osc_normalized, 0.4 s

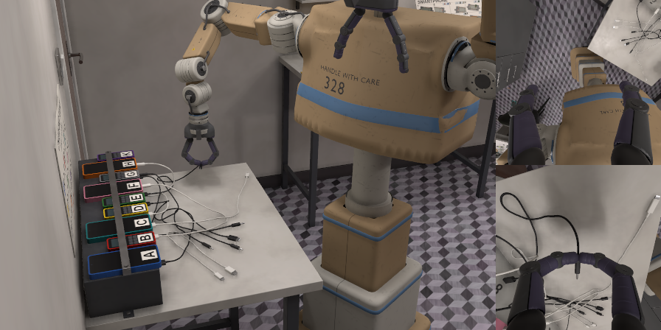R 152 -516 77, 2 3 -100, -71 71 0, 0, tips 0 -8 130, 0 7 131. L 255 124 559, 0 0 -100, 0 -100 0, 126, tips 0 75 146, 0 -74 147. Base. Camera 1204 715 870, -64 -63 -44, -69 72 -2

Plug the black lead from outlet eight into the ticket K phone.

[0.091, -0.275, 0.042, -0.010, 0.000, -0.723, 1.00, 0.000, 0.045, -0.037, 0.000, -0.056, -0.056, 0.000, 0.000, 0.000, 0.000, 0.000, 0.000, -1.00, 0.000, 0.000, 0.000, 0.000, 0.000, 0.000, 0.000, 0.000, 0.000]
